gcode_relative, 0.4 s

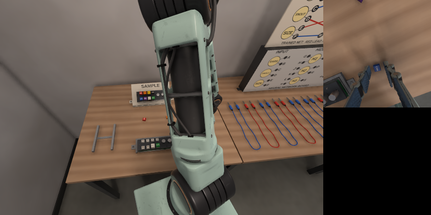R 260 -163 27, 0 1 -100, -39 -92 -1, 38. Base. Camera -7 109 664, 61 -22 -77, -34 -94 0

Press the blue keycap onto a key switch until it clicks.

G91 G1 X0.0 Y-0.1 Z-2.6 A0.0 B0.0 C0.0 S7.8
